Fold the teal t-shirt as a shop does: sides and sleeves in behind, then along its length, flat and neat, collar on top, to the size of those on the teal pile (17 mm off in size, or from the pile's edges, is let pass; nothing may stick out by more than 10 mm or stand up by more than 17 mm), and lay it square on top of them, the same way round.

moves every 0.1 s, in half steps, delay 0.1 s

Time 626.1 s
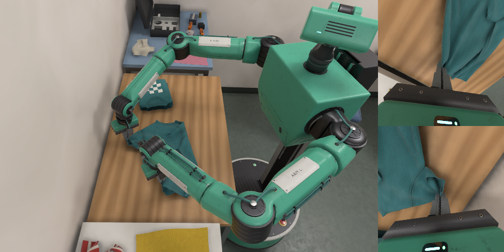C551 R435749429495600498418495443003e494664499 L479732366508600504586491550002e544658304

L479510483504514494500
L477516483502514492500
L477518483502514492500
L479520483502514494500
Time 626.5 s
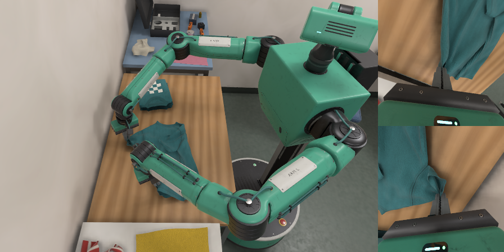C551 R435749429495600498418495443003e494664499 L475734362513599506590486542002e542661307

L483522483502512494500
L485522484502510494500
L486522486504510494500
L488524486504510494500
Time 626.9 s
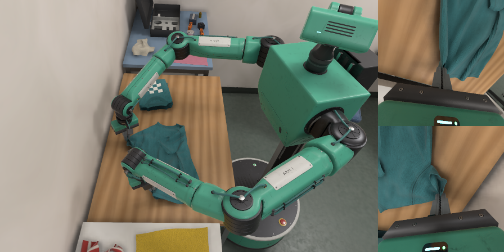C551 R435749429495600498418495443003e494664499 L471740359519598506592480533002e540664311

L490526486502510494500
L490524488502508496500
L494520490502506496500
L496514494500506498500e489508520
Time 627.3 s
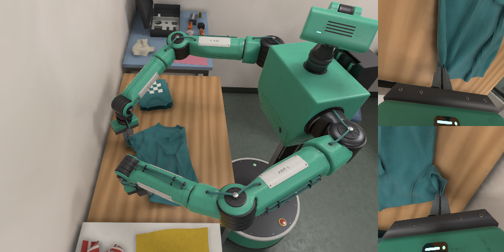C551 R435749429495600498418495443003e494664499 L468745356524597507593475526002e538669315

hold
L502500500500502500500
hold
hold
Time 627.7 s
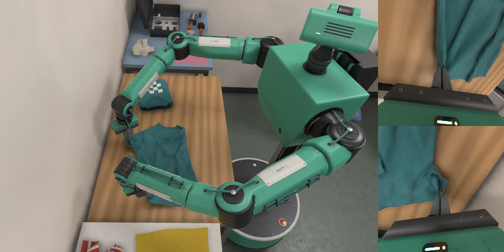C551 R435749429495600498418495443003e494664499 L468747355525597506594475524002e537669317

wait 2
R504498494 L502510500498500504500
R506498488 L500520500498500510500
R507498482 L500524498498500512500
R507498482 L500520498498500510512
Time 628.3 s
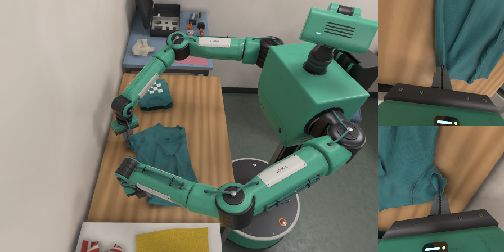C551 R436749428495600498418495443003e494664498 L467749356522597505594478524002e537670316

R507498484 L502512500498500506500
R508498486 L502502502498500502512
R507498484e497500476
R507498482 L500494500500500502504
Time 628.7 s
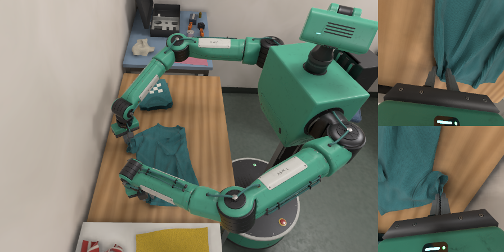C551 R437749424495600498418495443003e493664496 L467752355517598504595482525026e538671314

R505496484 L500488498
R508498486 L500478498500500504500
L504468500498500504500
R504498498 L506462496498500506500
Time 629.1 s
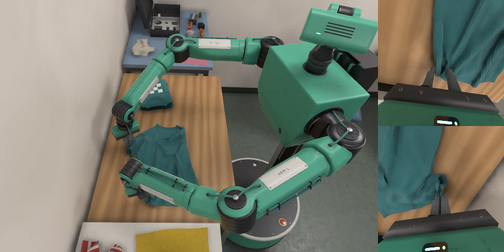C551 R438749420495600498418495443003e493664493 L467750355516599504596484525030e539670314

L512456492498500508500e509468480
L520454489498500508503e517466471
L535458485498500508500
L553468482498500506500
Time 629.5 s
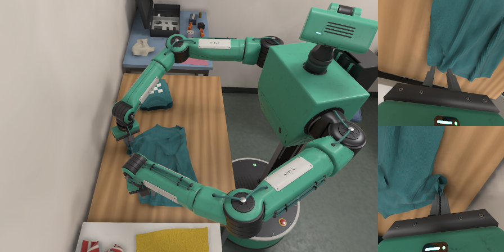C551 R438749420495600498418495443003e493663493 L468742354510599503596489525030e542663308

L567476476498500506500
L573482475498500508500
L573490477498500510500
L571498484498500510500e548492452
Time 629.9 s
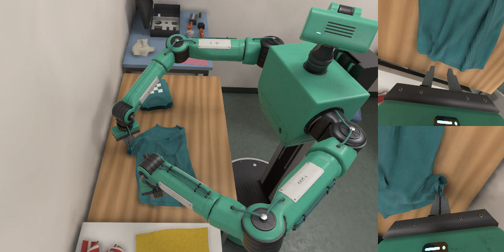C551 R438749420495600498418495443003e493664493 L481736349504600501597495525033e552659296

L566506492498500510503e543494462
L560512498496500510500
L548516502496500508500
L536512503498500506500
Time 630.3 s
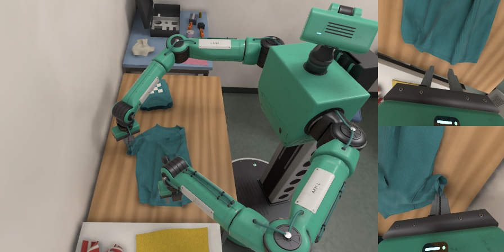C551 R438749420495600499418495443003e493664493 L494738347496600499597504525036e562658286

L520508503500500504500
hold
L502498502
hold
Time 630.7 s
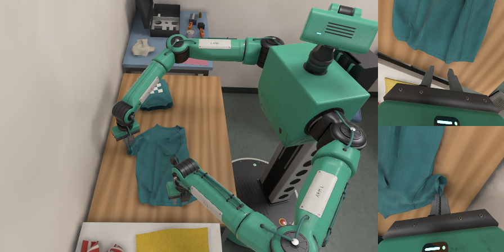C551 R438749420495600499418495443003e493664493 L499740347493600498597507525036e565659284

hold
hold
L488496500500500498500
R500496502 L472496503500500496500
R498496504 L456496506502500494500
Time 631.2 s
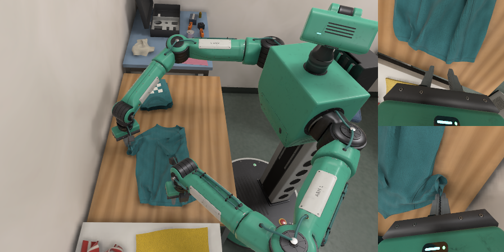C551 R438749420495600499418495443003e493664493 L497739347494600499597506525036e564659285

R498498506 L446496506502500492497
R500498506 L438494508502500492500e449502544
R500496506 L432496510502500492500
R500496508 L432498510502500494500
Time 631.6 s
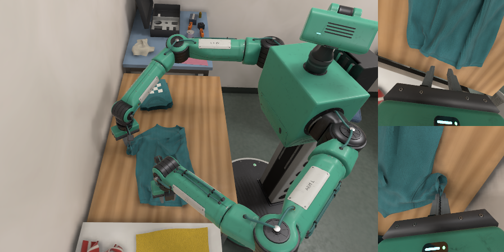C551 R437749421495600498418495443003e493664493 L485739348500600500597500525033e556660291

R498496508 L434500512502500494500
R498496506 L434508512
R498496506500502502500 L434516514500500498500
R498496506 L440524512500500498500e452522564
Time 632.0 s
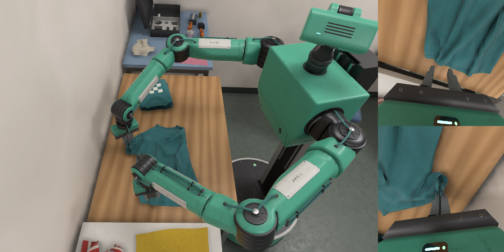C551 R436748422495600498418495443003e493663494 L471740350504600501597495525033e547662301

R498496506500500502500 L446528512500500498500
L456524510
R500496502 L470518509500500500500
R502496502 L486510504
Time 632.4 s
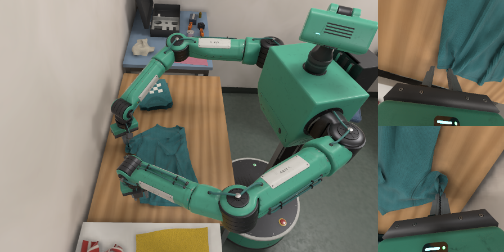C551 R436748423494600498418494443003e493663495 L460746353507600501597493525033e539666313

hold
hold
hold
hold
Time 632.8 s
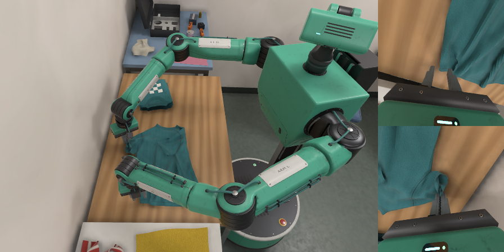C551 R436748423494600498418494443003e493663495 L459747353507600501597493525033e537668315

hold
L498516500500500502500
L496534500500500504500
L498540500
L502530500500500502493
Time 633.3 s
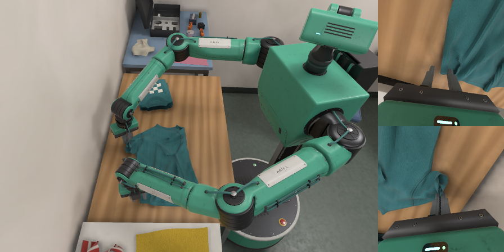C551 R436748423494600498418494443003e493663495 L458752353505600502597495525033e537670316

L506516502
L508504502500500500494
L508498502
L510498502500500500493
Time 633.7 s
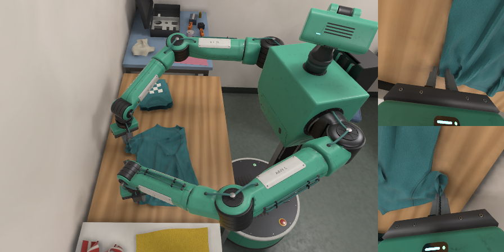C551 R436748423494600498418494443003e493663495 L459755353505600501597495525020e538672316

L510498502
L510496502500500500494
L510496502e496496504
L510498502500500500495
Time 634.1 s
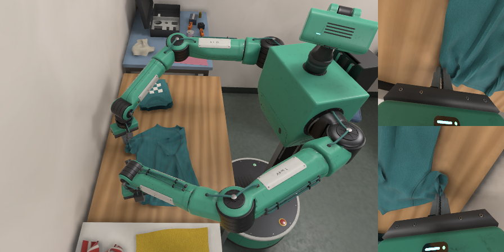C551 R436748423494600498418494443003e493663495 L460755353505600501597495525004e538672315

L508498502
hold
L504498502
L504496500
L502492498500500494500
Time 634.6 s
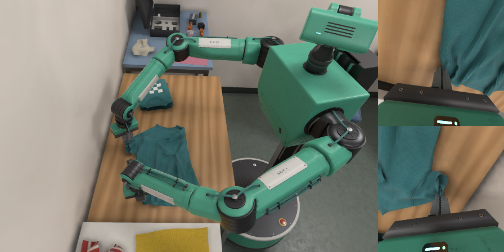C551 R436748423494600498418494443003e493663495 L461755354505600501597495525002e539671314

R504498498 L500486496502500490500
R504498492 L500484494504500488500
R505498484 L502486486504500490500
R507498480 L505490480502500490500
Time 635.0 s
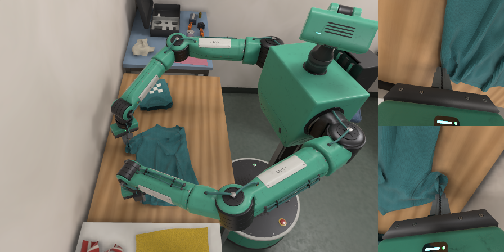C551 R436748422494600498418494443003e493663494 L461753353511599503596489525002e537671316

R509498480 L505492478502500492500
R507498482 L505494482
R506496486 L505496484
hold
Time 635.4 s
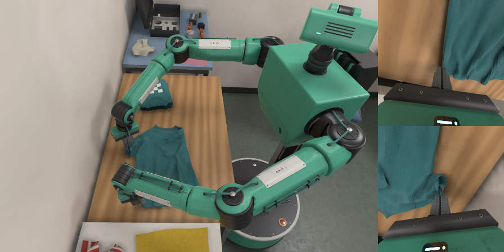C551 R437748418494600499418494443003e493663491 L462752349516599504595483524002e537671316

R504498498
hold
hold
R504488502500502500500 L506494502
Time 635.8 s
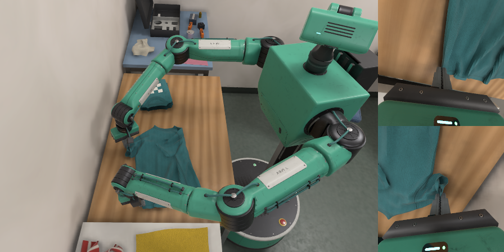C551 R437748417494600498418494443003e493663490 L462751348516599504596483524002e538671316

R506478504500504500500 L510488502
R510468504500506500500 L512484504
R514464506500508500500 L516482505
R518458507498510500500 L520480505
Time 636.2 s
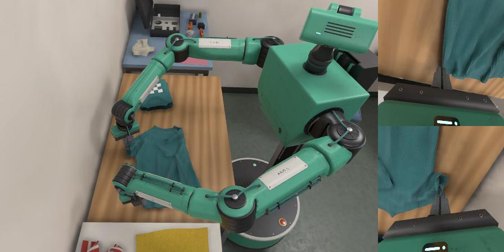C551 R438746418494600499417494444003e493661492 L463750348516599504596483524002e538670314

R520458509498510500500 L522478503
R526458511500512498500 L522480505500498502500e508484486
R530460511500514498500 L524482507498500506500
R534464511500516498500 L528482505498500508500
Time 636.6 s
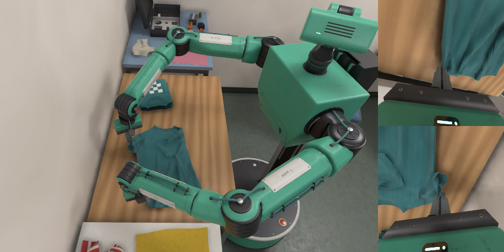C551 R442737420494600498413494451002e493656497 L467746349515599504596484525002e541667310

R536468511500516496500 L530484505498500508500
R540474511500518496500 L530486505498500508500
R540478513500522498500 L530488507498500508500
R542484513498522500500e505482520 L532488507498500510500
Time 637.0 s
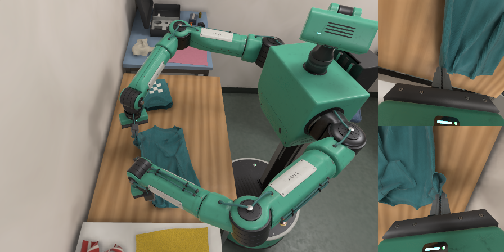C551 R449730422495600499408495462002e494652502 L472743350509600502596491525002e545664304

R545484514498522500500 L534490507496500510500
R546488512498524500500 L534492507498500510500
R546496512500524500500 L532496507498500510500
R542504511500524502500 L528502507498500510500
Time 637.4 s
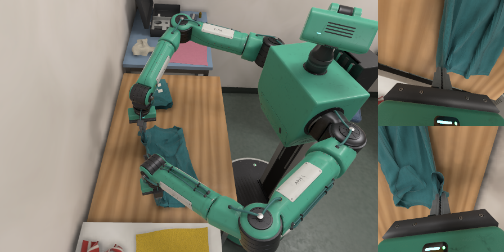C551 R458727424495600499403495478002e496648508 L479741352502600501597498525002e550662298

R542510511500524504500 L526508507496500508500
R542518513500524504500 L528512505496500508500
R540522513500524504500 L526512507498500508500e508500492
R540524511500524504500e500504502 L526512507498500508500
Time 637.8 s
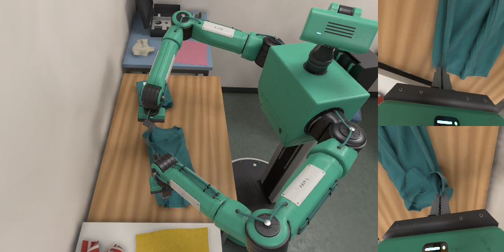C551 R467729427492600500400492495002e497647512 L484743353495600498597505525002e553662294

R540524509500524504500 L524512505498500508500
R536524509500520506500 L524512505498500508500
R536530511500518504500 L526516507498500508500
R534528509500518504500 L524512507498500506500
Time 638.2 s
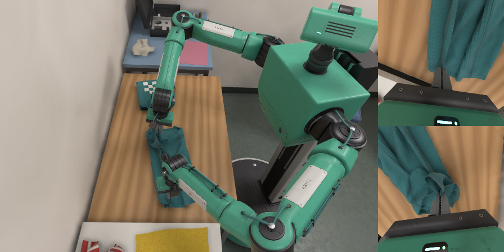C551 R475735429489599502401489511002e497647514 L489746354489599497596511525002e555661292

R534528509500516506500 L522512507498500504500
R532528507502516506500 L520512505500500504500
R528526507502514504500 L520510505500500506500
R522522505500512504500 L516508503
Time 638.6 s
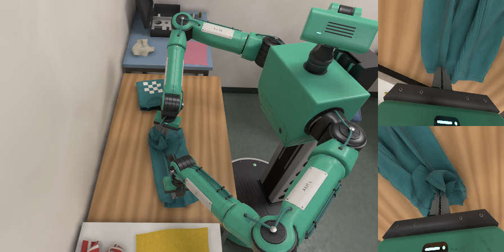C551 R481741430486599504404485523002e497650514 L493749356486599496596515524002e557663291

R516518505500508504500 L512506506498500502500
R510508504 L506502504498500502500
R504502502
hold
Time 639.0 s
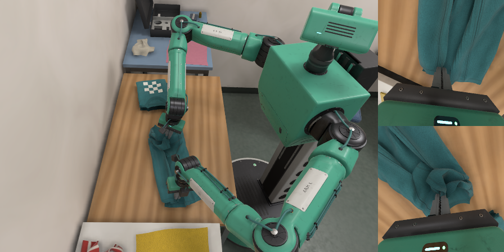C551 R484745431484599505406483529002e497652513 L496750356483598496595517524002e557664290

hold
R504494502500502500500 L502498498
R506492504
R508488506500502502500 L502498498
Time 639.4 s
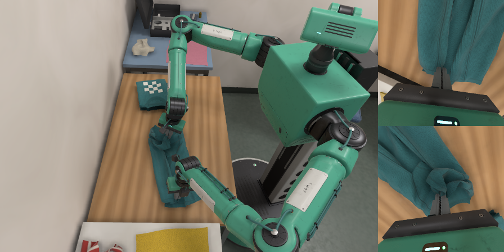C551 R485745431484599505406483529002e497652513 L496750356483598496595517524002e558664290

R510488506 L504498496
R512488508500502502500 L504498496
R514490508500502502500 L504498494
R516494507500502504500 L506498494
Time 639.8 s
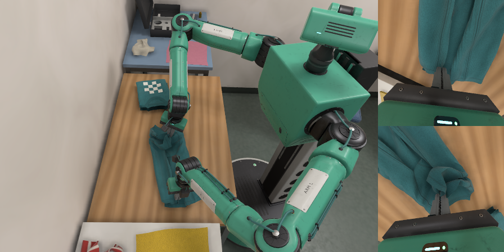C551 R487743433483598506406482530002e497651515 L496750355483598496595517524002e558664289

R516498507500502504500e500494494 L506500494
R518502507502502504500 L506500494
R518502505502504504500 L506500494
R518506505500502504500 L506500496
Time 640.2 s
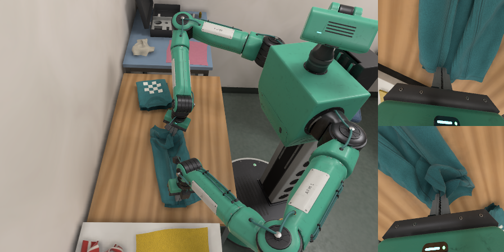C551 R490743434480598507407479531002e498649515 L497751354483598496595517525002e559664288

R514508506500500504500 L506500496
R512510506 L504500496
R512510504 L504500496
R510508502500502502500 L504500498
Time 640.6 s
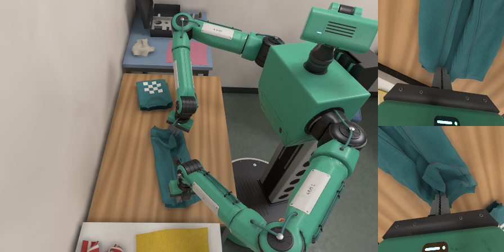C551 R492745435478597507408477532002e497650515 L497751353483598496595517524002e560664288

R506506502 L504500498
hold
R502500500
hold
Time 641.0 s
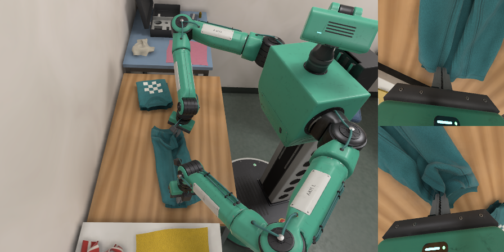C551 R493746435477597507408476532002e497652514 L498751352483598496595517524002e561664287

hold
R498490500500498500500 L500494500
R492482500500498498500 L496492500500500498500
R486472500500498496500 L492488498502500496500
R482466499498498494500 L490486498502500496500
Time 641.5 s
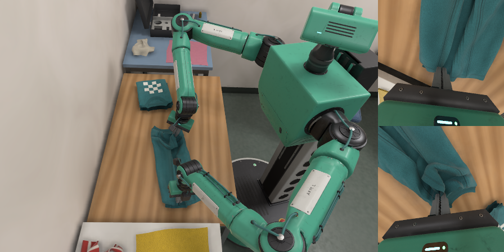C551 R492744435478597507408477531002e497651515 L497750352484599496596516524002e561664287

R478464497498496492500 L488484498502500494500
R474464497498494492500 L488484498
R470466497498492492500 L486484498500500494500
R466470497498490492500 L486486498500500494500
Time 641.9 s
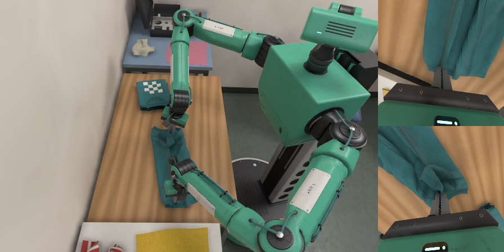C551 R487737434484599505406483528002e499647517 L494748352488599497596512525002e560662288

R462472495498490494500 L486488498502500494500
R460474495498490494500 L488490496502500496500
R460476495498490494500e500492496 L488488496502500496500
R460476497498488494500 L486488498502500496500
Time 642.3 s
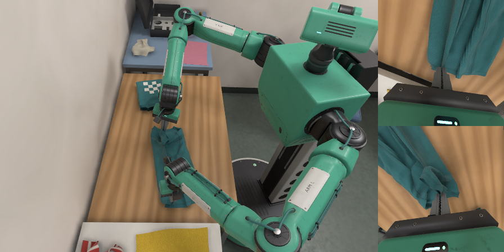C551 R479732433489599502403488521002e499646519 L491745351492600498597508525002e558662290

R460480497500486494500 L484488499500500496500
R458482495500486492500 L484490497500500494500
R458486495500486492500 L484490497
R458486495500484492500 L484490497502498496500
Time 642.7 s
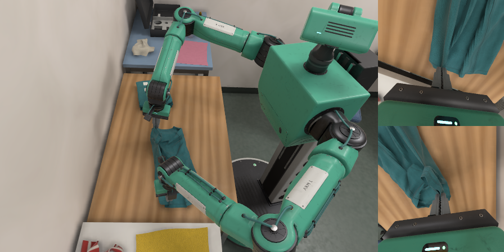C551 R470728432494600501401494512002e499645517 L488743350496600499597504525002e556661292

R458488497500484494500 L484492497502500496500
R458490495500484494500 L482492495502500494500
R458496495500482492500 L480496495
R458500493502482492500 L480496497500500494500e485498517
